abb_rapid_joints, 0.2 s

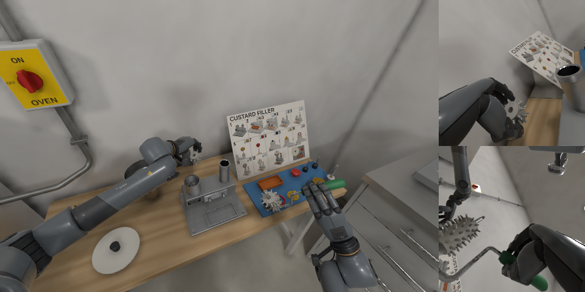R joints -14 8 -7 96 -28 61 7, 510 -170 228, 92 35 15, -30 43 85, 19, tips 17 25 124, 25 60 125, 6 60 125, -14 60 121. L joints 17 51 -29 107 26 -44 40, 649 237 158, 30 -14 -94, -94 13 -32, 45, tips 16 -16 123, 26 -79 125, 6 -76 124, -13 -42 57. Torso joints 705. Base. Camera 134 18 670, 75 16 -64, 21 -98 0
T_ROB_R: MoveAbsJ [-13.8,8.5,-6.6,95.8,-28.1,60.6,7.4], vmax, fine, tool0;
T_ROB_R: g_MoveTo 18.9;
T_ROB_R: Set_thumb [17.3,24.8,123.5];
T_ROB_R: Set_index [24.7,60.5,124.7];
T_ROB_R: Set_middle [5.6,59.8,124.7];
T_ROB_R: Set_ring [-13.7,59.9,121.1];
T_ROB_L: MoveAbsJ [17.4,50.7,-28.7,106.9,25.5,-43.7,40.2], vmax, fine, tool0;
T_ROB_L: g_MoveTo 45.4;
T_ROB_L: Set_thumb [16.4,-15.6,123.3];
T_ROB_L: Set_index [26.5,-79.2,124.6];
T_ROB_L: Set_middle [5.6,-75.9,124.2];
T_ROB_L: Set_ring [-13.5,-42.0,56.9];
Set_torso [705.1];
Set_base [0.0,0.0,0.0];

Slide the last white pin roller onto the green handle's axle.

T_ROB_R: MoveAbsJ [-13.9,8.4,-6.6,95.9,-28.0,60.6,7.5], vmax, fine, tool0;
T_ROB_R: g_MoveTo 4.4;
T_ROB_R: Set_thumb [20.3,58.8,110.5];
T_ROB_R: Set_index [23.7,43.4,118.4];
T_ROB_R: Set_middle [5.6,48.7,120.4];
T_ROB_R: Set_ring [-13.8,55.4,119.5];
T_ROB_L: MoveAbsJ [8.9,49.4,-23.9,117.4,15.5,-41.8,44.8], vmax, fine, tool0;
T_ROB_L: g_MoveTo 30.6;
T_ROB_L: Set_thumb [17.8,-29.8,121.4];
T_ROB_L: Set_index [25.6,-68.4,123.5];
T_ROB_L: Set_middle [5.6,-70.7,123.1];
T_ROB_L: Set_ring [-13.2,-41.3,57.3];
